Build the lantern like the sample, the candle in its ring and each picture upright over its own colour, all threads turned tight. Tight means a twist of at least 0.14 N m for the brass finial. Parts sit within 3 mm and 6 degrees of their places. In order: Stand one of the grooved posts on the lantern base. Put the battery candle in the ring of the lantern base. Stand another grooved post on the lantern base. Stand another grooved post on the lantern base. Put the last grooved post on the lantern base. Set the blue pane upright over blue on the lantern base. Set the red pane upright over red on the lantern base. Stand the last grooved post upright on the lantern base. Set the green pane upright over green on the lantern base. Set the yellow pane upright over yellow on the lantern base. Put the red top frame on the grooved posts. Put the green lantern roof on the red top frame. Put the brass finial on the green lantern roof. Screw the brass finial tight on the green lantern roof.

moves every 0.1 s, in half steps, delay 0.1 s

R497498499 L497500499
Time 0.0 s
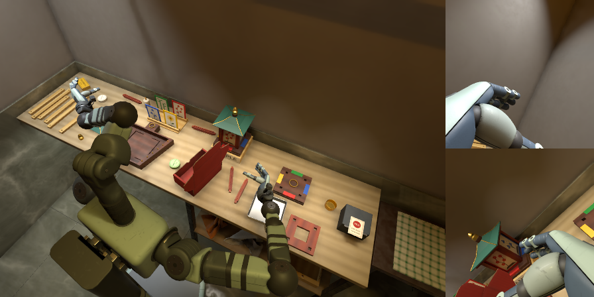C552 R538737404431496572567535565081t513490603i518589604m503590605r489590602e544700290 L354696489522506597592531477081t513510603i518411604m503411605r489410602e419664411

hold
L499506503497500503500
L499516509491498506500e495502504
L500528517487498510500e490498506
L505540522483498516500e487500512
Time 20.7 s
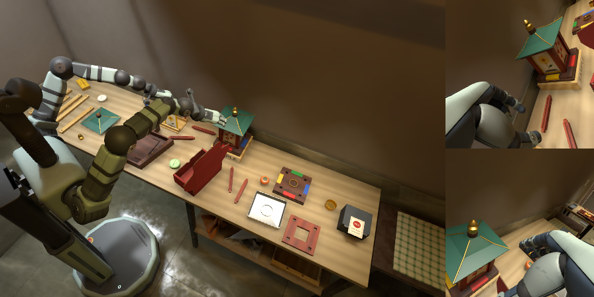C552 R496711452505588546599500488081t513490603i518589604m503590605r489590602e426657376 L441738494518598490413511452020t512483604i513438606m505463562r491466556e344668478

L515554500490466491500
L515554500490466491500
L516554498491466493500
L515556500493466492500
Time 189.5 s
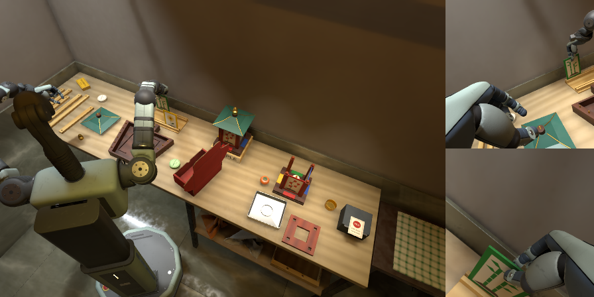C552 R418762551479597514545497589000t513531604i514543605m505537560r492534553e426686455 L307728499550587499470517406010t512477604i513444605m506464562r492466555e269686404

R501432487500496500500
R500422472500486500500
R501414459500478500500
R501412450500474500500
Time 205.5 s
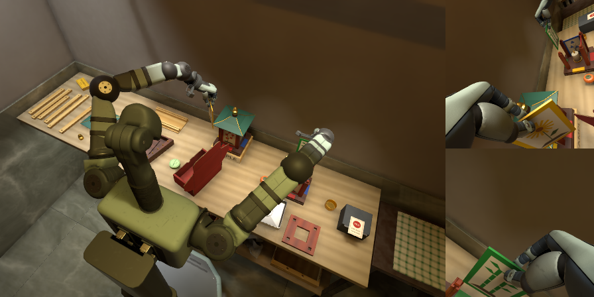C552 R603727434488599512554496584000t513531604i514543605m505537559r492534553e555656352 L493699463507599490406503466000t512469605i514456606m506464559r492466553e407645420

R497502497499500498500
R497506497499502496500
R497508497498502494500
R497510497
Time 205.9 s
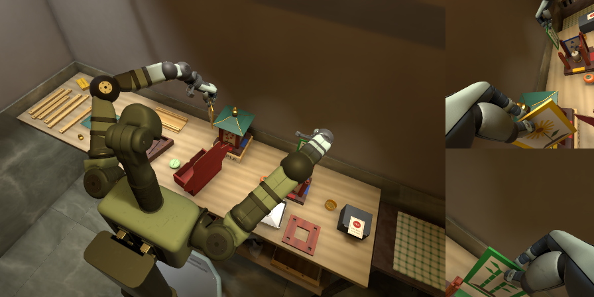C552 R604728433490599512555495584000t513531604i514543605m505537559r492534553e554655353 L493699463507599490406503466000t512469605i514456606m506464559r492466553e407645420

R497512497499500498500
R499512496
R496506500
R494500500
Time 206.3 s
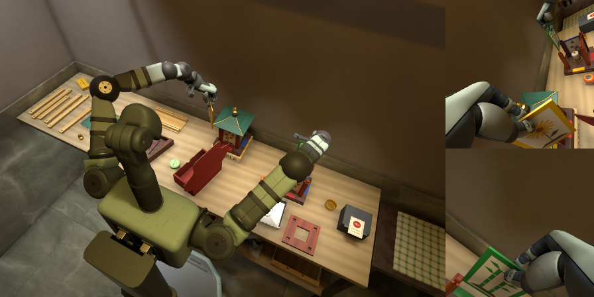C552 R604731433492599511554495584000t513531604i514543605m505537559r492534553e554656353 L493699463507599490406503466000t512469605i514456606m506464559r492466553e407645420

R492498501
hold
R500500496502500506500
R508504493506500509500
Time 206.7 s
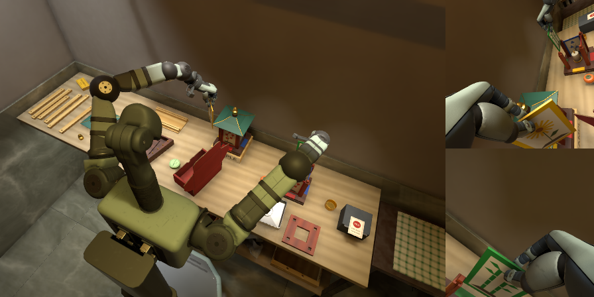C552 R603731434491599511555495584000t513531604i514543605m505537559r492534553e554656354 L493699463507599490406503466000t512469605i514456606m506464559r492466553e407645420

R510506492506500509500
R508502493
R506500493501500504500
R502498495501500504500
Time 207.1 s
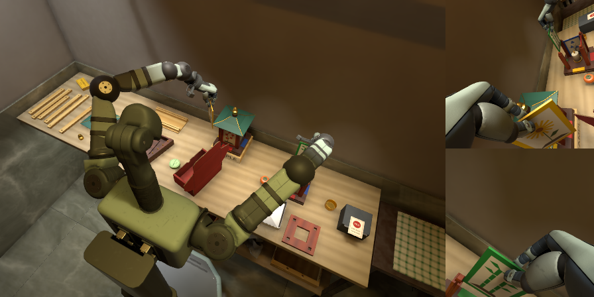C552 R605733433486598514555496584000t513531604i514543605m505537559r492534553e557659352 L493699463507599490406503466000t512469605i514456606m506464559r492466553e407645420

R499498496
hold
hold
hold
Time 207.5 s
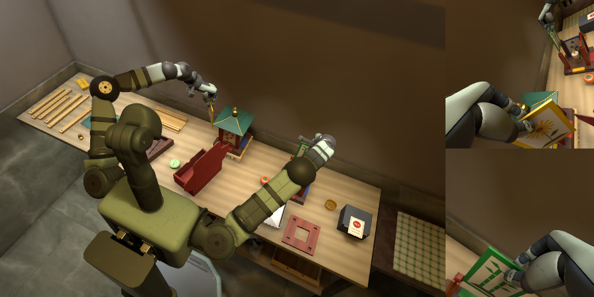C552 R605733432484598515555496584000t513531604i514543605m505537559r492534553e558660351 L493699463507599490406503466000t512469605i514456606m506464559r492466553e407645420

R493500499499500496500
R494502500
R496502500
R497504497
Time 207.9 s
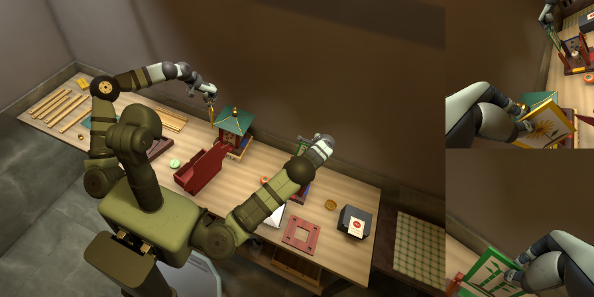C552 R605733433486598514555496584000t513531604i514543605m505537559r492534553e557660352 L493699463507599490406503466000t512469605i514456606m506464559r492466553e407645420

R497506497
hold
hold
hold
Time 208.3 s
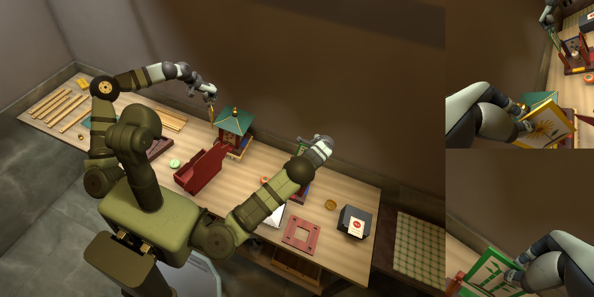C552 R605735433486598514555496584000t513531604i514543605m505537559r492534553e558660352 L493699463507599490406503466000t512469605i514456606m506464559r492466553e407645420

R499512496
R499528496
R499538498
R497544499
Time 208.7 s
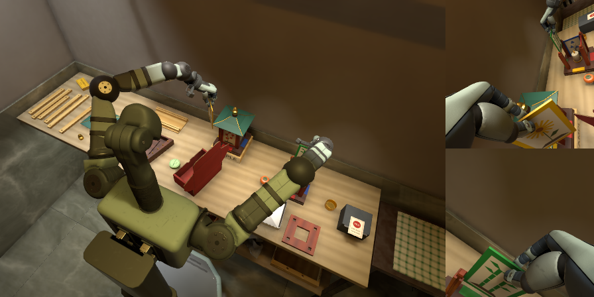C552 R605738432486598514555496584000t513531604i514543605m505537559r492534553e558662353 L493699463507599490406503466000t512469605i514456606m506464559r492466553e407645420

R497554499
R499564496503502501500
R499568496
R499566498
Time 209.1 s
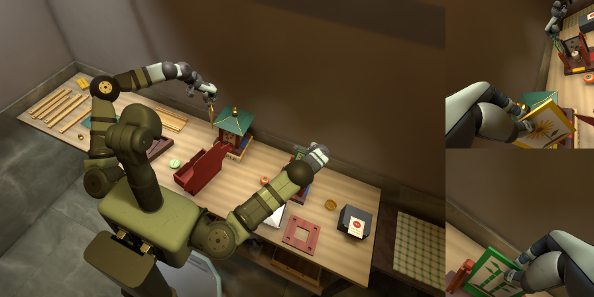C552 R605750432485598514555496583000t513531604i514543605m505537559r492534553e560670355 L493699463507599490406503466000t512469605i514456606m506464559r492466553e407645420

R497556499
R497544497
R497530497
R497518497t501503499i500498499
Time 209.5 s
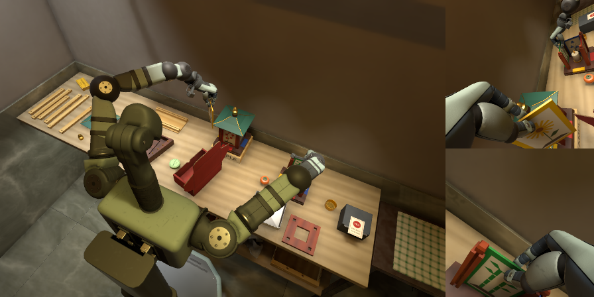C552 R605763432485598515555496583000t513531604i514543605m505537559r492534553e561679357 L493699463507599490406503466000t512469605i514456606m506464559r492466553e407645420

R497508499t500501500i500499500
Rt500499500i500501500
hold
Rt500499500i500501500
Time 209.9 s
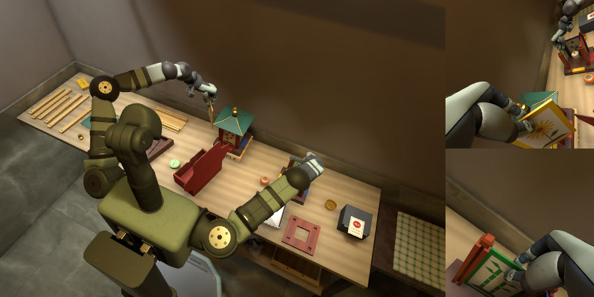C552 R605766433485598515555495583000t513530605i514544606m505537559r492534553e562682358 L493699463507599490406503466000t512469605i514456606m506464559r492466553e407645420

Rt500499500
Rt500497500i499503500
Rt500493500i499508500m500500501r500500501
R497496497t500492500i499511500m500500502r500500502
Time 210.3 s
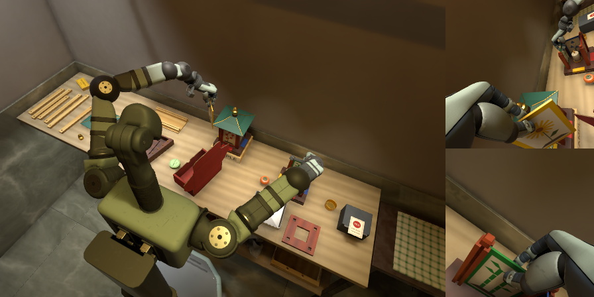C552 R605767433485598515555496583001t512528605i514545605m505537559r492534553e561682358 L493699463507599490406503466000t512469605i514456606m506464559r492466553e407645420

Rt500495500
Rt500498500
Rt501501500m500500501r500500501
R497496497
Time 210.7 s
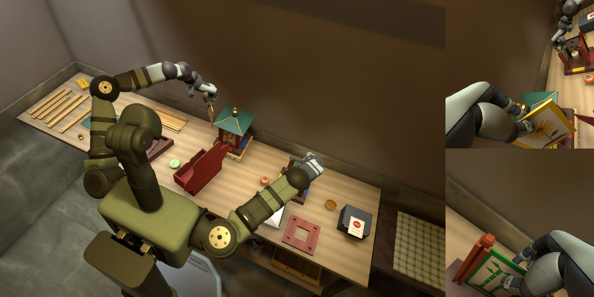C552 R605766433485598515555496583012t512522605i513555606m505537561r492534555e561682358 L493699463507599490406503466000t512469605i514456606m506464559r492466553e407645420

R497486497t500501500
R497474497
R495454498
R488438498500498500500
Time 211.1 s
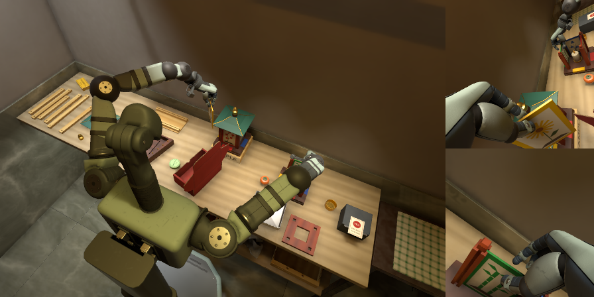C552 R605761432485598515555496583011t513523605i513556606m505537562r492534555e561677357 L493699463507599490406503466000t512469605i514456606m506464559r492466553e407645420

R463442504501490504500
R432456508505482507500
R411466510507476508500
R401470512508474510500
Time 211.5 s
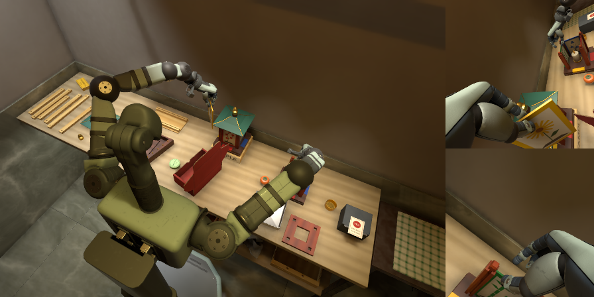C552 R592751434479596516545495589011t513523605i513556606m505537562r492534555e559666354 L493699463507599490406503466000t512469605i514456606m506464559r492466553e407645420

R399472512508474510500
R399474512508472510500
R399476512508472510500
R398476513509472511500
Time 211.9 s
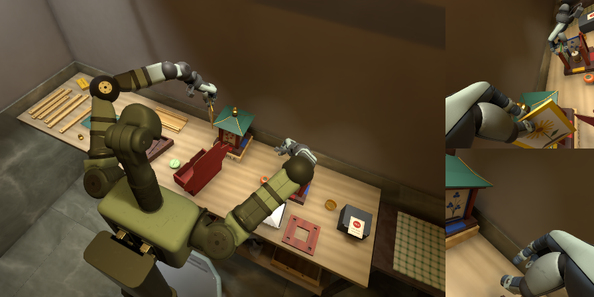C552 R573746437470594517529492595011t513523605i513556606m505537562r492534555e557661353 L493699463507599490406503466000t512469605i514456606m506464559r492466553e407645420

R398474513509472511500
R401476512508474510500
R405476510508476510500
R411480510507476508500
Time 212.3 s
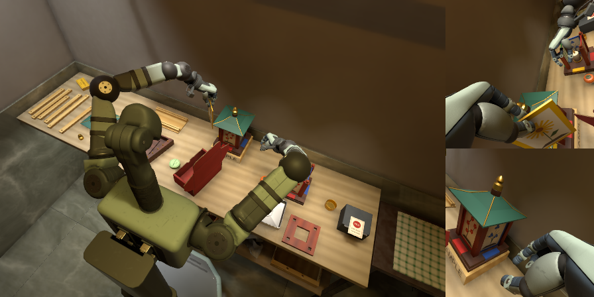C552 R551741440460590516510487599011t513523605i513556606m505537562r492534555e555658355 L493699463507599490406503466000t512469605i514456606m506464559r492466553e407645420

R420494511507478508500
R430510509506482509500
R458522504502488506500
R487526499501496502500
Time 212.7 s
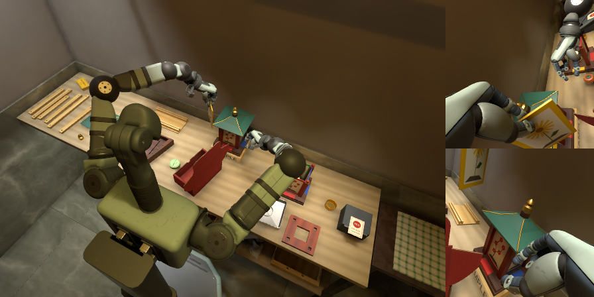C552 R534741443452587513495483598011t513523605i513556606m505537562r492534555e552659358 L492699463507599490406503466000t512469605i514456606m506464559r492466553e407645420

R499518496
hold
hold
R499498498
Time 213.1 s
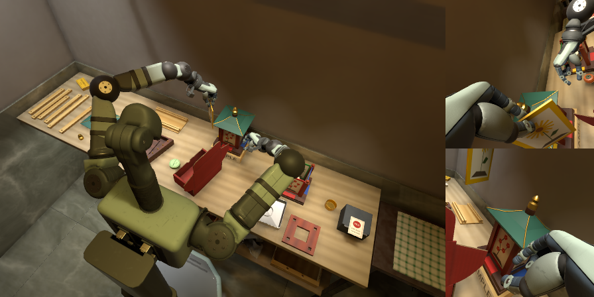C552 R533744443452587513495483598011t513523605i513556606m505537562r492534555e552662360 L493699463507599490406503466000t512469605i514456606m506464559r492466553e407645420

B500500499
B501498494
B502495483
B503492470
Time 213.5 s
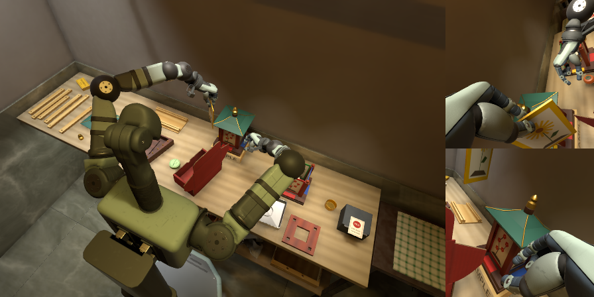C552 R535744442452587513496483598011t513523605i513556606m505537562r492534555e553662359 L494699463507599490406504467000t512469605i514456606m506464559r492466553e408645420

B503488459
B504485449
B505483441
B506481434
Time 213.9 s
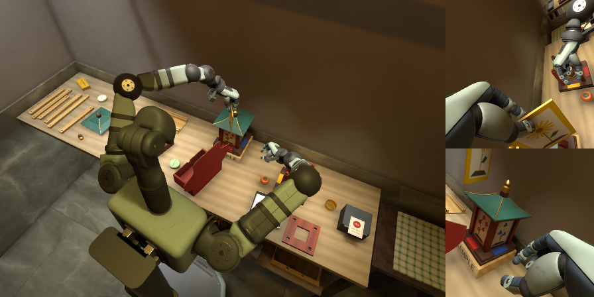C552 R557744427454587520510483598011t513523605i513556606m505537562r492534555e562662345 L519699454506599489402503480000t512469605i514456606m506464559r492466553e425645423

B506479429
B506479426
B506479425
B506479426
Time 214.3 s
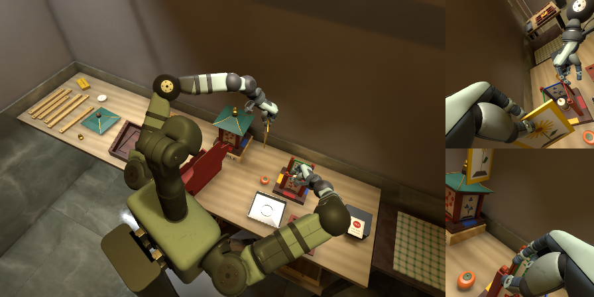C552 R587744398460587529531483593011t513523605i513556606m505537562r492534555e573662318 L556699432503599488400503502000t512469605i514456606m506464559r492466553e456645423

B505479430
B505481435
B505483442
B504486451
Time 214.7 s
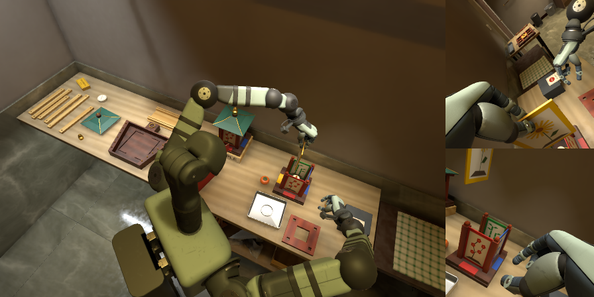C552 R609744364467587537550483585011t513523605i513556606m505537562r492534555e578662288 L586699404500599488403503524000t512469605i514456606m506464559r492466553e487645416

B503489461
B503492472
B502496484
hold
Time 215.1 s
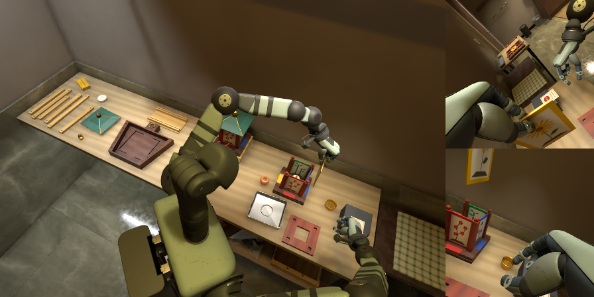C552 R617744345471587541559483579011t513523605i513556606m505537562r492534555e578662271 L599699387499599488406503534000t512469605i514456606m506464559r492466553e504645410

hold
hold
hold
hold
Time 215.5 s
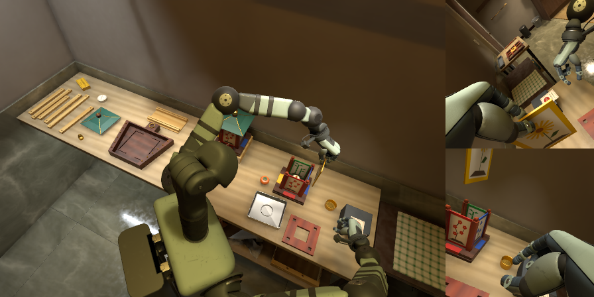C552 R616744346471587541559483579011t513523605i513556606m505537562r492534555e578662270 L598699388499599487406503534000t512469605i514456606m506464559r492466553e505645409

hold
hold
hold
hold
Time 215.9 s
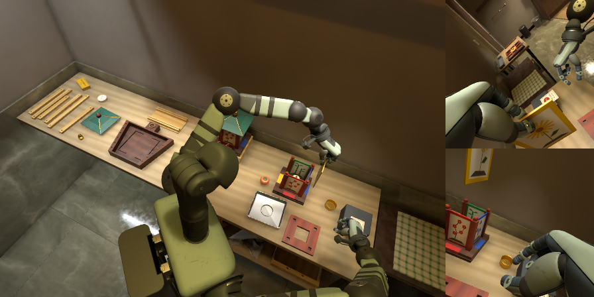C552 R617744345471587541560483579011t513523605i513556606m505537562r492534555e578662270 L599699387499599488406503534000t512469605i514456606m506464559r492466553e505645409

L493506509
L490516523
L485530543
L479544560
